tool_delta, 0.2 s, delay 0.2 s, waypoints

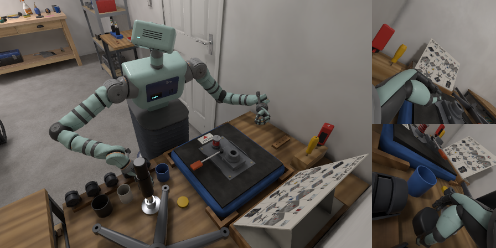R -226 802 542, 0 100 0, 95 0 -31, 68, tips 13 -1 104, 18 80 105, 4 79 105. L 349 652 798, -78 8 -62, -63 -1 78, 0, tips 12 -35 104, 18 -42 105, 4 -41 105. Base. Camera 839, -2 64 77, 100 3 0

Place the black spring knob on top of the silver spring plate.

R501500502500500500501t500500500i500500500m500500500 L499500499t501498499i499502499m499501500 B500500500
